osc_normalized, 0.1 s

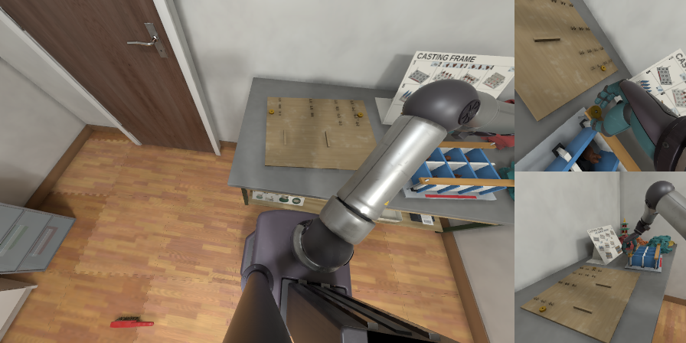R 502 -391 119, -1 -1 -100, 87 50 -2, 30, tips 15 24 124, 24 69 125, 6 69 126, -10 40 66, -21 39 59. Base. Camera 4 161 671, 44 6 -90, 14 -99 0

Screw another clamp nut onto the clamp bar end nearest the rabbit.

[0.001, -0.001, -0.009, 0.010, 0.013, 0.075, 0.53, 0.001, 0.010, 0.000, 0.000, -0.012, 0.000, 0.000, -0.016, 0.000, 0.000, 0.000, 0.000, 0.000, 0.000, 0.000, 0.000, 0.000, 0.000]
